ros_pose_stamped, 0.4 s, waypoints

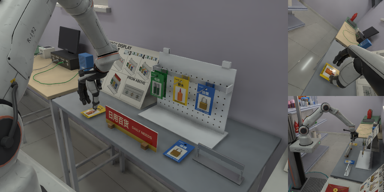R 604 385 57, 0 0 -100, 17 99 0, 51, tips 21 31 176, 33 102 178, 9 103 178, -14 57 94, -30 55 84. Base. Camera -4 -363 542, 73 53 -43, 59 -81 1
pose: {position: {x: 0.6040, y: 0.3855, z: 0.0573}, orientation: {x: 0.087, y: 0.996, z: 0.000, w: 0.002}}
gripper: {position: 0.0508}
thumb: {thumb_x: 0.0212, thumb_y: 0.0305, thumb_z: 0.1764}
index: {index_x: 0.0333, index_y: 0.1025, index_z: 0.1781}
middle: {middle_x: 0.0091, middle_y: 0.1028, middle_z: 0.1777}
ring: {ring_x: -0.0143, ring_y: 0.0567, ring_z: 0.0941}
little: {little_x: -0.0301, little_y: 0.0552, little_z: 0.0845}
base: {forward: 0.0000, left: 0.0000, turn_left: 0.000}

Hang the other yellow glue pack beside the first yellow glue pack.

pose: {position: {x: 0.6038, y: 0.3836, z: 0.0314}, orientation: {x: 0.087, y: 0.996, z: 0.000, w: 0.002}}
gripper: {position: 0.0510}
thumb: {thumb_x: 0.0212, thumb_y: 0.0303, thumb_z: 0.1764}
ring: {ring_x: -0.0144, ring_y: 0.0566, ring_z: 0.0941}
little: {little_x: -0.0295, little_y: 0.0553, little_z: 0.0845}
base: {forward: 0.0001, left: 0.0001, turn_left: 0.000}
